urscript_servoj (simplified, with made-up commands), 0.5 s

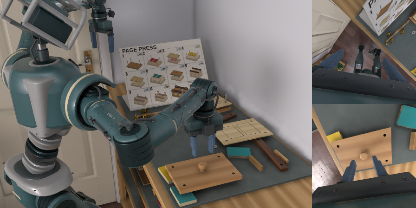R joints 83 113 -75 120 97 -96 -54, 248 -502 118, 1 0 -100, 88 -48 1, 46. L joints 138 37 -106 99 -51 98 -120, 388 150 310, 0 0 -100, 0 -100 0, 110. Torso joints 368. Base. Camera -485 -1026 708, 64 63 -43, 69 -72 -4
right: servoj([1.4494, 1.9717, -1.3074, 2.0937, 1.6857, -1.6702, -0.9360])
right: rq_move(148)
left: servoj([2.4060, 0.6401, -1.8465, 1.7359, -0.8857, 1.7132, -2.0896])
left: rq_move(0)
set_torso([0.368])
set_base([0.000, 0.000, 0.0000])

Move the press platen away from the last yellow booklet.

right: servoj([1.4340, 1.9876, -1.3416, 2.1001, 1.6665, -1.6263, -0.9463])
set_base([0.000, 0.000, -0.0001])
